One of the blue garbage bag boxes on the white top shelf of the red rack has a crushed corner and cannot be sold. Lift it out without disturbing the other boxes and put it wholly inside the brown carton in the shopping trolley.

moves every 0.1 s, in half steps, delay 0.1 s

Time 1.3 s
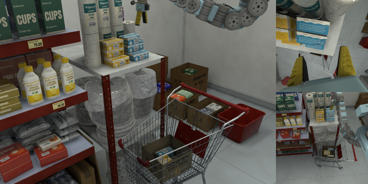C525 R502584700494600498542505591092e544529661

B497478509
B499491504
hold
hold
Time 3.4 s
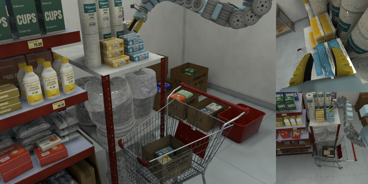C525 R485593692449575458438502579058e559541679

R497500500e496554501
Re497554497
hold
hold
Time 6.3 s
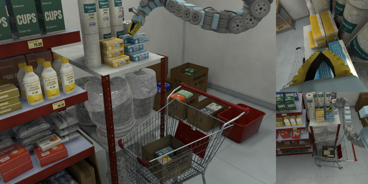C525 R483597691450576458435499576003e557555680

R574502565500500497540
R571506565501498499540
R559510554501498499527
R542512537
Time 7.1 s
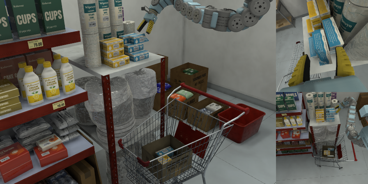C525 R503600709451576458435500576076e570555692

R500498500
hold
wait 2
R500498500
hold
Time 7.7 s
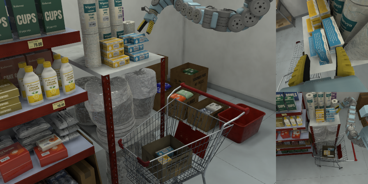C525 R503600709451577458435500576076e570555692

hold
hold
R497516500
R497534500501500499500
R500540500
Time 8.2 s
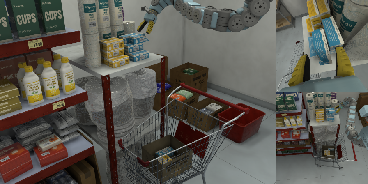C525 R503601709451577458435500576076e570556692

R500536500501500499497e496516493
R500532500
R500528500501502499500
R501518501
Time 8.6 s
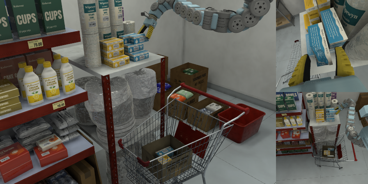C525 R503609709452577459435500576073e569560691

hold
hold
R499500499500500500460
R499500499500500500460
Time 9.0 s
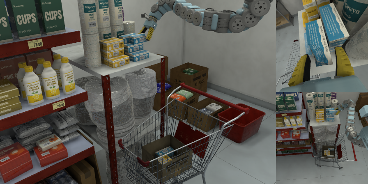C525 R503611709452578460436500577073e569561691

R500500500500500500460
R500500500500500500460
R500500500500500500490
R500500500500500500490
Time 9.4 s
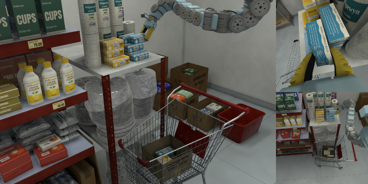C525 R503611709452578459436500577047e569561691

R500498500500500500490
R500486497
R500470492
R499462484499500501500
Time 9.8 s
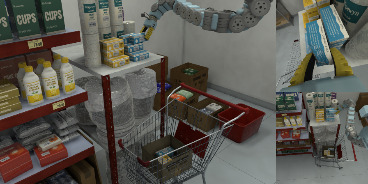C525 R503609709452578460436500577047e569560690

R500466483497500503500
R500480489
hold
hold
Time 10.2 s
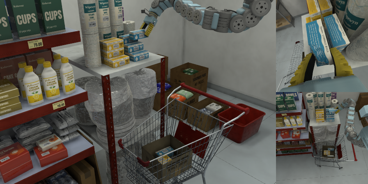C525 R503603706451577459436500577047e569557687

hold
R496500479500494500500
R491502452500490497500
R487504431501486496500
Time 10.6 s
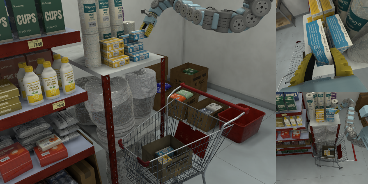C525 R502604702453577457433500575047e569557687

R486506418501482493500
R482508397500478492500
R479512380497476492500
R479516374496476493500e463484421
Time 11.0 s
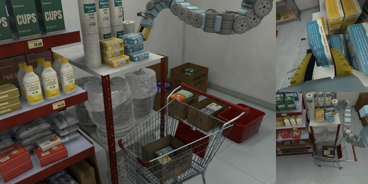C525 R499605682463580452424503565047e563559675

R477518373496476493500e462484419
R479522374494478494500
R482530377492480494500
R480534381493484496500
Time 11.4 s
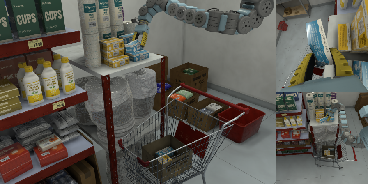C525 R494611654476579444414509550047e555557657

R479540383493486499500
R477550387494488500500
R477562395494492500500e482538439
R480576404
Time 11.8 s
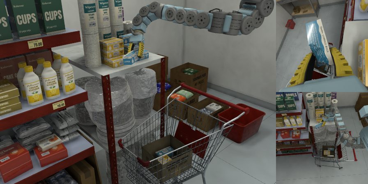C525 R489621628484577438409514540047e549561643

R480590415
R486598424500504506500
R493606439501506507500
R500612452504510507500e507552459
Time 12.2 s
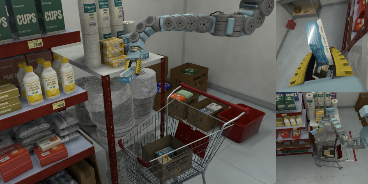C525 R485642609484575436409514539047e545571631

R507616459506512508500e516554459
R521620465504512510500e517556469
R528618475504514510500e521550476
R540618483504516510500e527552482
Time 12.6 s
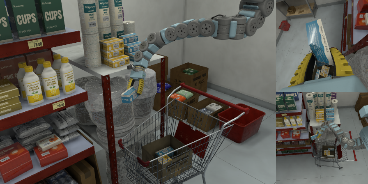C525 R488669599475576439412508546047e546584623

R548616486503518508500e531558483
R552612499504520507500e531564486
R555612513504522504500e531570492
R558612533504528501500
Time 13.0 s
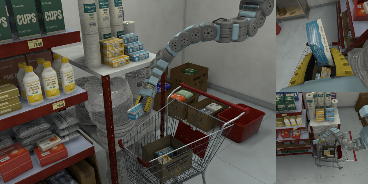C525 R499695596464575445418503558047e552597620

R554608548504532499500
R557606554504532496500
R558602555504530493500
R566600547503526492500e542588491
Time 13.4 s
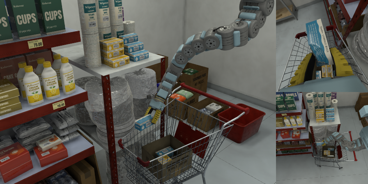C525 R511719605454577456434504575047e560615619

R571598537501520496500e551588491
R578590527503512500500e552584493
R575576527504506504500
R565558520504500507500
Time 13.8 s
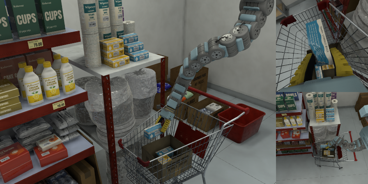C525 R528741612451579462443504582047e570635618

R542534520503496508500
R521516513503496506500
R506504503
hold
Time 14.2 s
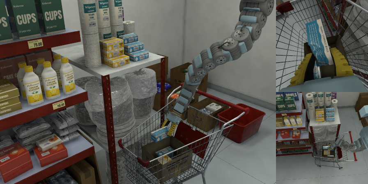C525 R536747616448577463442500581047e578645618

hold
hold
R500506500e501506499
R500520500e501520499
R500532500e500532500
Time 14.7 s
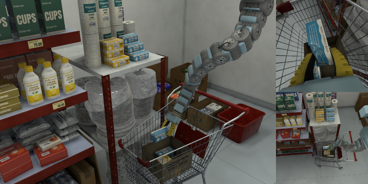C525 R535748616448577463442500581047e578646618

R500542500e501542501
R500552500e504552501
R501550501e504550501
R500544503e503544500
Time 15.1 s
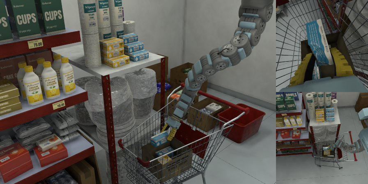C525 R535758615449577463442500581047e579655618

R500540500e500540500
R500538500e499538499
R501538501e500538500
R501540501e500540500
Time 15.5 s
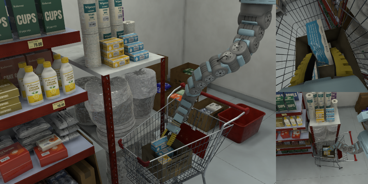C525 R536767616448577463442500581047e579665618

R499542501e500542500
R500542500e500542500
R500534500e496534499
R500522500e494522497
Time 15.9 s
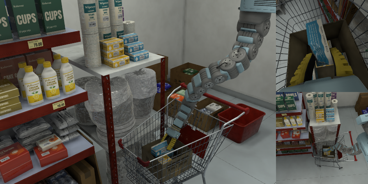C525 R536777616448577463442500581047e579675618

Re499510499
hold
hold
hold
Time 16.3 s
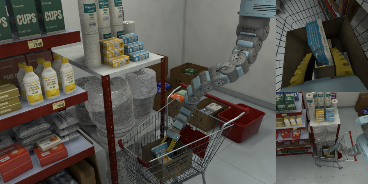C525 R536780616448577463442500581047e578677618

hold
R504524493504502493500
R508550492507504487500
R506556494506502492500
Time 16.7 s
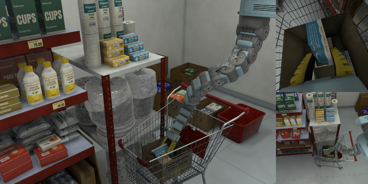C525 R536784614451580465442501582047e578679617

R506556503
R503544503503502500500
R501530501
R500522500
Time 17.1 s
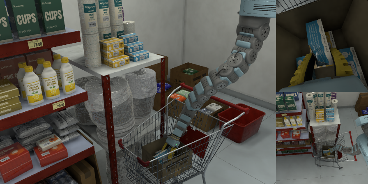C525 R537795614454582467443501582047e582689619

R501520501
R501512501
hold
hold
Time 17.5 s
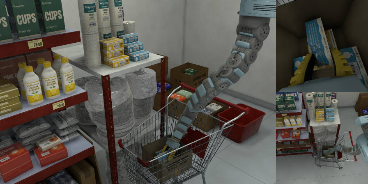C525 R537798614452581467443500582047e586693621

hold
R503504503501500499527
R504500504503498497529
R503478506e482474484
R497458500
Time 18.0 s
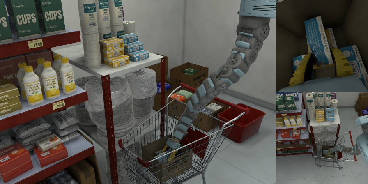C525 R538798615453582467443500582061e586693621

R501468499
Re476478501
Re479488513
Re482490516
